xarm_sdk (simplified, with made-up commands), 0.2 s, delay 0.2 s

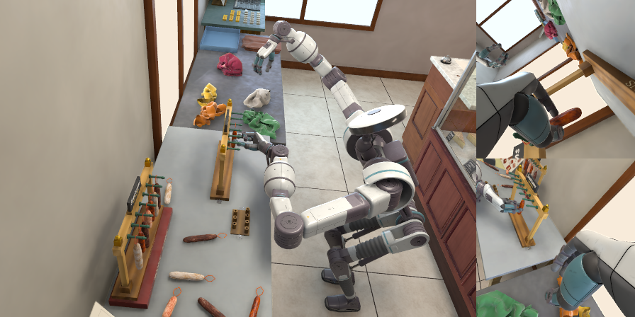R 655 -604 344, 1 0 -100, 77 64 1, 37, tips 22 29 153, 30 87 155, 6 86 154. L 768 -140 171, 100 -5 0, 5 100 -3, 9, tips 20 -39 153, 23 -80 155, 9 -56 79. Base. Camera 758 1468 1332, 0 -78 -62, -100 -6 8
right.set_servo_cartesian([655.2, -604.4, 343.8, 179.7, 0.4, 129.9])
right.set_gripper_position(263)
right.move_thumb(21.6, 29.3, 153.4)
right.move_index(30.4, 86.9, 155.1)
right.move_middle(5.6, 86.2, 154.2)
left.set_servo_cartesian([768.2, -139.6, 171.3, -91.0, 88.1, -93.7])
left.set_gripper_position(65)
left.move_thumb(20.5, -38.5, 153.1)
left.move_index(23.2, -80.2, 154.7)
left.move_middle(8.9, -55.7, 78.8)
base.move(0.0, 0.0, 0.0)

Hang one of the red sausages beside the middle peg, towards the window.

right.set_servo_cartesian([655.2, -604.5, 343.5, 179.7, 0.4, 129.9])
right.move_thumb(21.8, 29.4, 153.4)
right.move_index(30.3, 86.9, 155.1)
right.move_middle(5.7, 86.2, 154.2)
left.set_servo_cartesian([740.6, -137.0, 172.0, -97.7, 88.0, -100.2])
left.set_gripper_position(111)
left.move_thumb(21.4, -34.0, 153.2)
left.move_index(22.9, -83.5, 155.1)
left.move_middle(8.9, -55.2, 82.8)
base.move(-0.1, 0.0, 0.0)
